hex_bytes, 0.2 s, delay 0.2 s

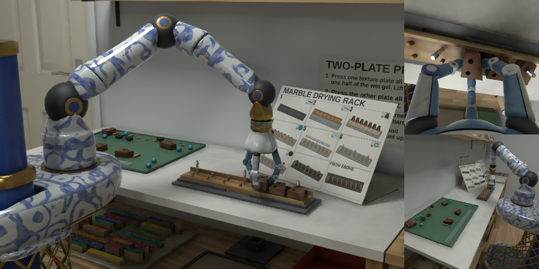R 159 541 1512, 0 100 0, 62 0 -79, 35, tips 0 -26 146, 23 13 146, -21 12 145. Base. Camera 597, 0 26 97, 100 1 0

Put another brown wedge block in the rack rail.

7FE801838800800800DD280080080080080080080F7FE7FF800800800
